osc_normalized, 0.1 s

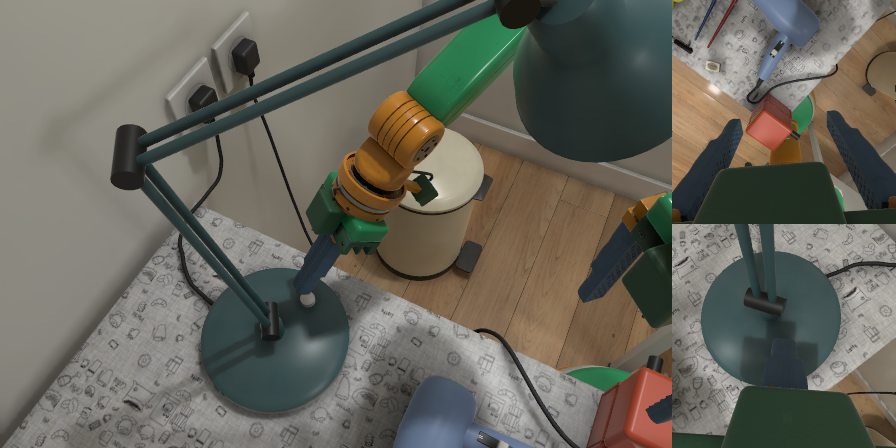R 525 -246 77, 52 10 -85, 7 -99 -8, 0. L 328 -32 275, 0 0 -100, 0 -100 0, 80. Camera 547 42 662, -12 -51 -85, -96 29 -4

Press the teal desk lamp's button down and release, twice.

[0.000, 0.000, 0.000, 0.000, 0.000, 0.000, 0.99, 0.000, 0.000, 0.000, 0.000, 0.000, 0.000, -1.00]
